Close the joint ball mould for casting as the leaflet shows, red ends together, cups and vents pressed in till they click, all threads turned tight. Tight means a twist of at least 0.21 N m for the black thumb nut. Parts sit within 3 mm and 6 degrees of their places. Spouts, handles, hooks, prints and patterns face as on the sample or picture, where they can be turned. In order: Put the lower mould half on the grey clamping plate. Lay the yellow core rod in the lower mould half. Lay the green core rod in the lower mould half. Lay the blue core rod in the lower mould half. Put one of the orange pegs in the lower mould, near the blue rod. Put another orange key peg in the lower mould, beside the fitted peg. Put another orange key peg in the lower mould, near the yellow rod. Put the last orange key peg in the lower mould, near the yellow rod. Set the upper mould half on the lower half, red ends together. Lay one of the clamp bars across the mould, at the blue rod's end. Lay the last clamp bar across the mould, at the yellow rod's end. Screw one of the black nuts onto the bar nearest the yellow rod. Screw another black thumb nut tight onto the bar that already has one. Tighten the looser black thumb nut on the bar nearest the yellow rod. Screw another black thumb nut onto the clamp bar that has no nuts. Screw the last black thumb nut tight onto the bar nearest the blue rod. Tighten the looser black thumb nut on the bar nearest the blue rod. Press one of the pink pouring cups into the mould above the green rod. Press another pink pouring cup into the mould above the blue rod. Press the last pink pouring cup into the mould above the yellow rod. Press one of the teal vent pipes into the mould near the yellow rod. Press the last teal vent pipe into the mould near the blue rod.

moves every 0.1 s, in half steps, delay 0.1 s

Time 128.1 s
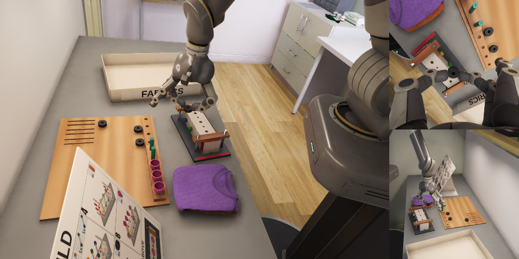C538 R512614416498600500405499531019t500476658i530600675m500519661r470596676e556469373

R600502477501490497500
R594506477500492496500
R581512478499492496500
R559520486499494498500
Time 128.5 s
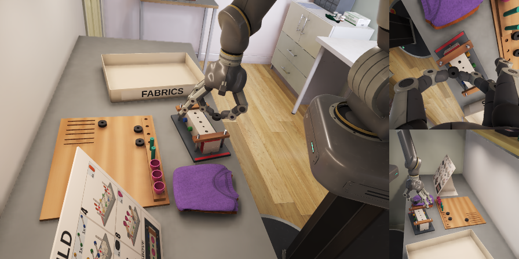C538 R533615411499600500403499524019t500476658i530600675m500519661r470596676e570462374

R538528492
R518526495499498498500
R504520499
R500510500
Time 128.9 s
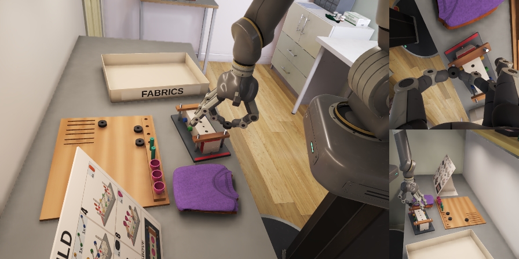C538 R540620409500600500402500522019t500476658i530600675m500519661r470596676e570462376

hold
hold
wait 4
R498506501
R498514501
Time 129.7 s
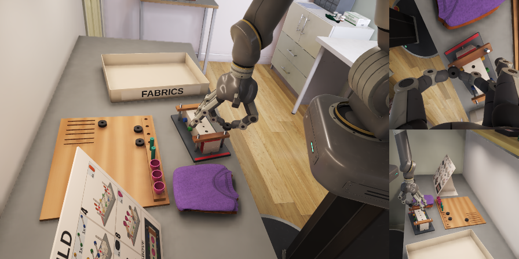C538 R540621409500600500402500522019t500476658i530600675m500519661r470596676e569463377

R498516501
R500514500
R500510500
R501508502
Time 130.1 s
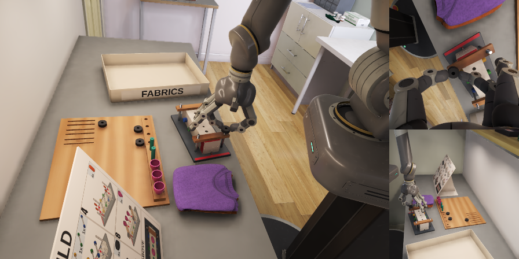C538 R540624409500600500402500522019t500476658i530600675m500519661r470596676e565464378

R500504500
hold
hold
R500500500500516500500t500509495m500487493r500499501
R500500500500536500500m500486493
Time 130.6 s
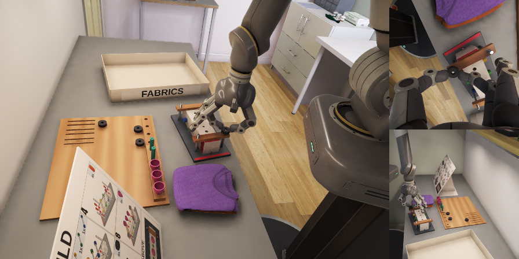C538 R540625410500600500402500522018t500476658i530600675m500517660r470596676e564465379

R500500500500566500500t500510495
R500500500500592500500r500499500
R502502499500604500500e478510464
R502502499500606500500
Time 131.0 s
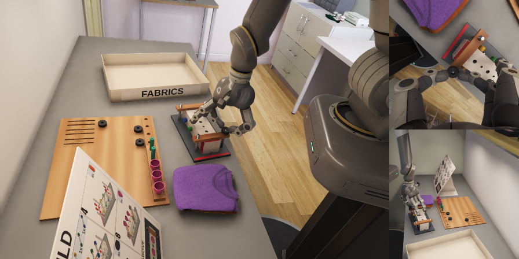C538 R540625410500600500424500565018t500476658i530600675m500517660r470595677e562466376

R500502500502606499500
R500502500500606500500
R500502500500606500500
R500502500500606500500
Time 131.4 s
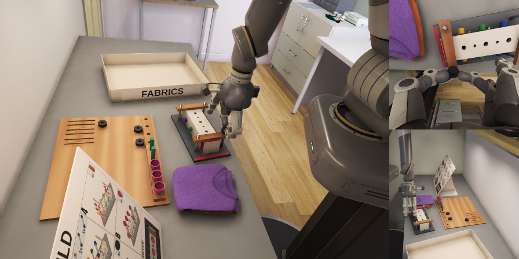C538 R541625410499600500495500600018t500477658i530600675m500518660r470594676e557468367

R499502498500604500500
R499502498499604498500e466530444
R499502498499606498500
R499502498500606500500
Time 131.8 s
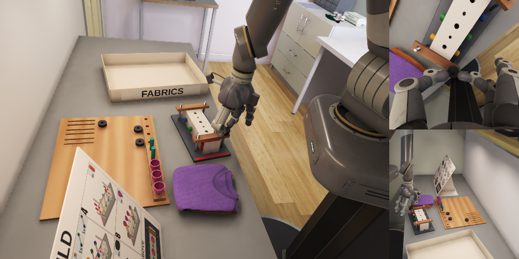C538 R541625410500600500570501572018t500477658i530600675m500518660r470594676e552473357

R499502498500606500500
R499502498500606500500
R497502499500604500500
R497502499500606500500
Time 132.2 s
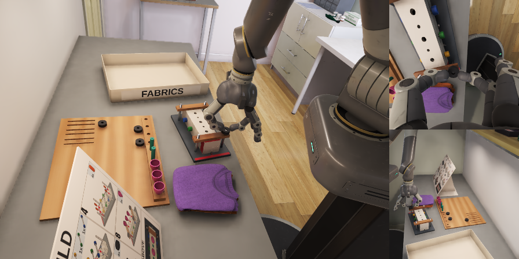C538 R541625409499600500600501498018t500477658i530600675m500518661r470594676e546481345

R498502501499606498500
R498502501500598500500
R498502501500560500500
R498502501500520500500
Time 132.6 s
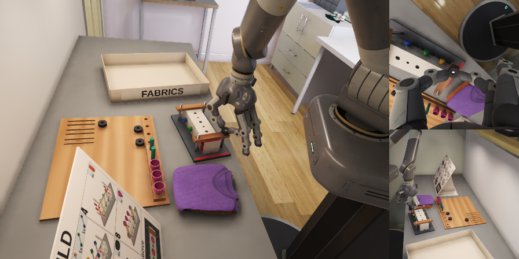C538 R541625409500600500569500427018t500477658i530600675m500518661r470594676e540491334

hold
hold
R500500500500500500500
hold
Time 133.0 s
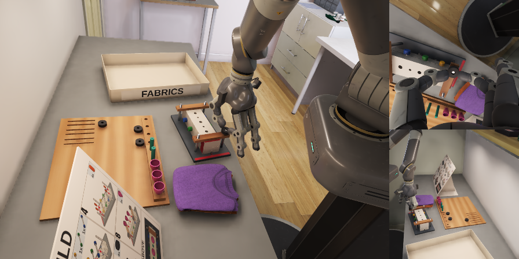C538 R541625409500600500562500421018t500477658i530600675m500518661r470594676e539493333

hold
hold
R500502500500494500500t500506497m500491496
R498502501500482500500t500501499m500498499
R501502502500450500500t500499500m500501500
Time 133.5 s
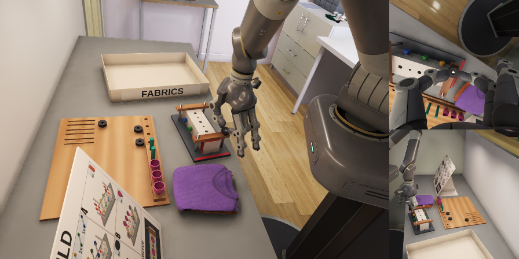C538 R541625409500600500563500422018t500477658i530600675m500518661r470594676e539492333

R501502502500418500500t500497500m500503500
R501502502500404500500t500495500m500504500
R501500502500402500500t500495500m500504500
R501500502500402500500t500497500m500503500
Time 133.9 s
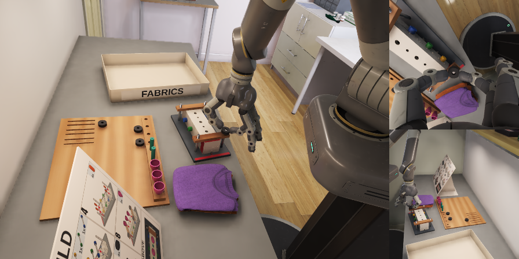C538 R541625409500600500594500466022t500475658i530600675m500521661r470594676e543485340

R501500502500402500500t500499500i500512493m500503500r500514493
R500498500500404500500t500501500i500518488r500520489
R500498500500404500500i500517488m500501499r500522487
R499500503500404500500i500511492r500516489
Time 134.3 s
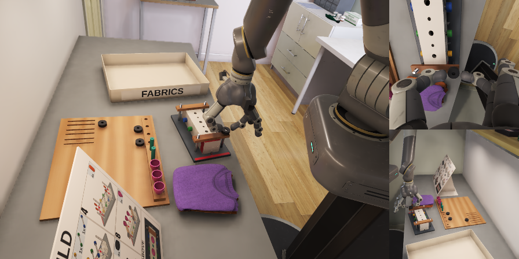C538 R541625410500600500592500540028t500472658i530609669m500524661r470605671e548477351

R499500503500404500500t500501500r500512491
R500500500500402500500i500506495r500508494
R500500500500402500500i500505496r500505496
R498500501500404500500i500505496
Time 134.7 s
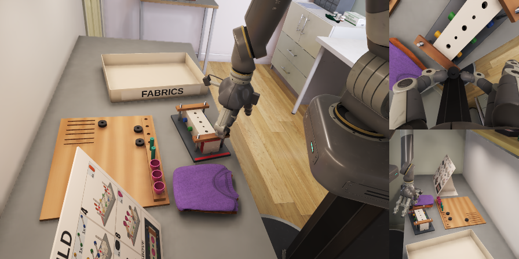C538 R541625410500600500539500592027t500474658i530617664m500524660r470623659e554471362

R498500501500404500500r500501499
R500500500500404500500i500505496
R500500500500404500500i500504496
R499498498500404500500
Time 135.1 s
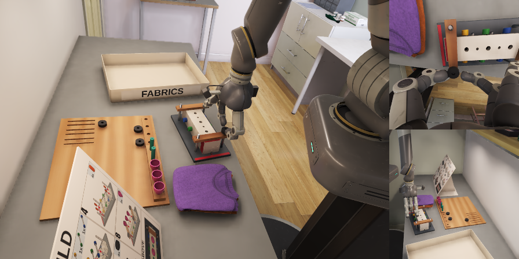C538 R541625410500600500466500594027t500474658i530621660m500524660r470624657e559467371

R497498499500404500500i500504497
R499500498500404500500i500505496
R500500500500412500500i500504496
R500500500500446500500i500501499
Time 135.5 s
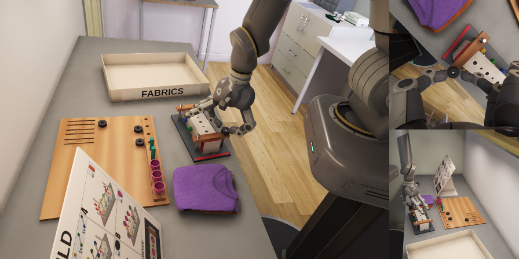C538 R540625410500600500410500544027t500474658i530624658m500524660r470624657e563465378

hold
Ri500503497
Ri500503497
Rt500504500i500502498m500496500
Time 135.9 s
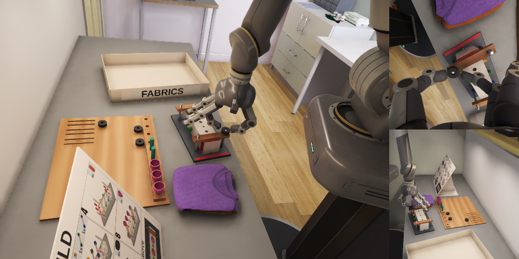C538 R540625410500600500402500522027t500474658i530623659m500524660r470624657e564465380

Rt500505500m500495500
hold
Rt500499499m500495500
Rm500495500
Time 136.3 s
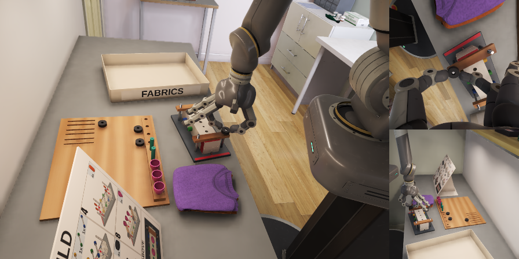C538 R540625410500600500402500522021t500476658i530622659m500520660r470624657e564465380

Rt500500499m500499500
Rt500504498i500501499m500496497r500498502
Rt500508497i500497502m500492495r500494505
R500500500500506500500t500509496i500493505m500488493r500493506
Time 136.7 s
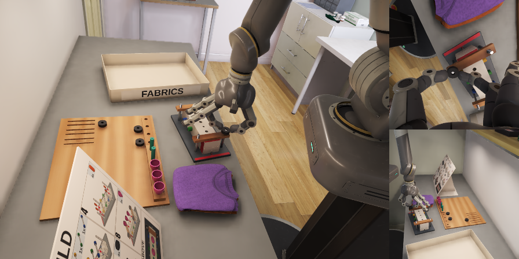C538 R540625410500600500402500522020t500475658i530622660m500518660r470624657e564465380

R501500502500542500500i500492506r500492506e489504483
R501500502500580500500t500510496i500494504m500487493r500492506
R501500502500596500500i500498501r500492506
R501500502500600500500i500501500r500492505
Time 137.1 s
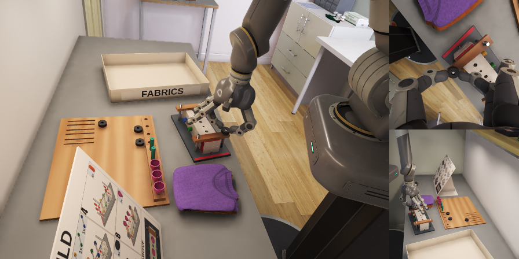C538 R540625410500600500414500551020t500476658i530609670m500519660r470615664e562466376

R501500502500598500500i500503498m500486493r500492505
R500500500500598500500i500503498r500492505
R500500500500598500500r500492505
R500500500500598500500i500498501r500492504e475516456
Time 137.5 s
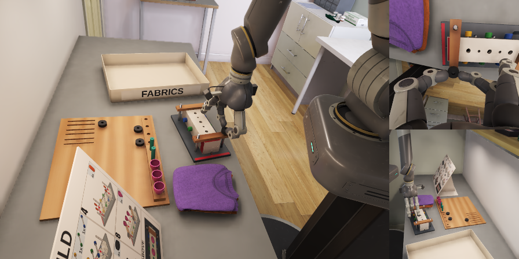C538 R541625410500600499474500597020t500476658i530608670m500519660r470606671e559468370

R500502500500598500500
R500502500502598499500
R500500500502598499500i500497502r500496502
R500500500500598500500
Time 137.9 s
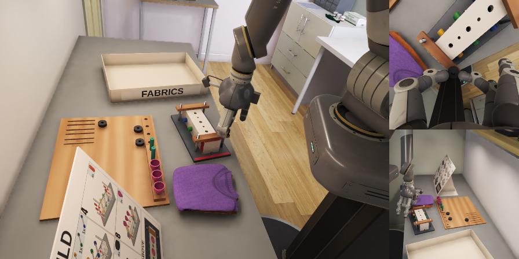C538 R541625410500600500549500587019t500476658i530606671m500519660r470598675e553471361

R500502500500596500500
R500502500499596498500
R499502498499598498500i500500499m500485492r500499500
R499502498500600500500
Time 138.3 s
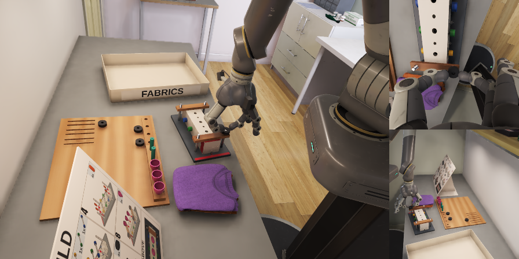C538 R541625410500600500595500530019t500477658i530604673m500519661r470595676e547477350

R499502498500598500500
R499502498500598500500i500496502
R499502498500598500500i500493503
R499502498500590500500
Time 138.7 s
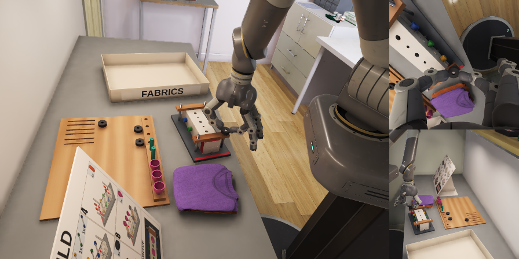C538 R541625409500600500590500455019t500477658i530603672m500519661r470594676e542486339

R500502500499554498500
R500502500499518498500i500497501
hold
hold
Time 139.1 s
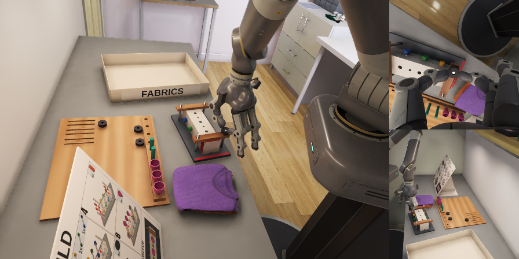C538 R541625409500600500562500421019t500477659i530596675m500519661r470594676e539493333

R500502500500494500500t500506497m500488494
R500500500500484500500t500502499m500496498
R500502500500450500500t500499500i500501500m500501500
R501502502499416498500t500498500m500502500
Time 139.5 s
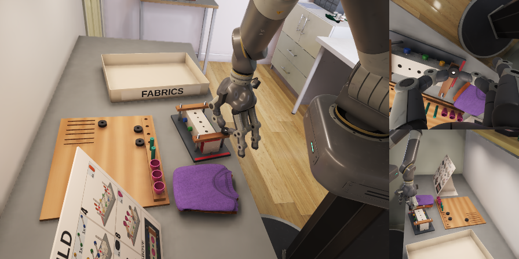C538 R541625409500600501565501424019t500477659i530595676m500519661r470594676e540492334

R503500503499402498500t500496500m500504500
R503500501500400500500i500503498m500505500r500504498
R502500499500402500500i500513493m500503500r500514493
R500500500500402500500t500499500i500519489r500517491
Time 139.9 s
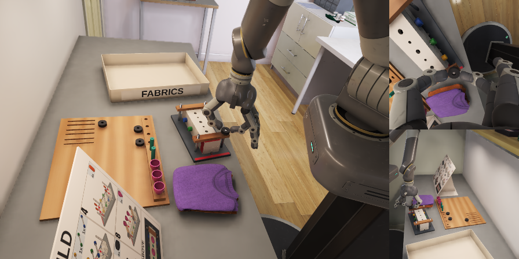C538 R541625410500600500599500484025t500474658i530596675m500523661r470595676e544483343

R501500502500402500500i500520488r500516490
R501500502500404500500i500516489r500516489
R500500500499404498500t500501500i500511492r500514490
R498500501499404498500i500507494r500510492
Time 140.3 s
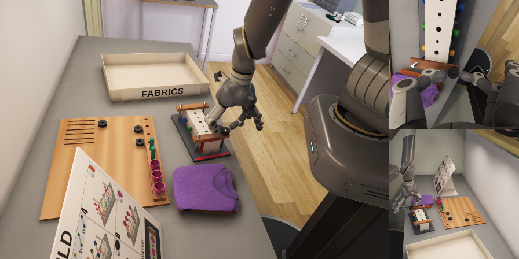C538 R541626410500600500583500556028t500473658i530617663m500524661r470614665e550475354

R498500501500404500500r500505496
R501498502500404500500r500502498
R500498500500402500500i500504497r500505496
R498500501500404500500r500503497
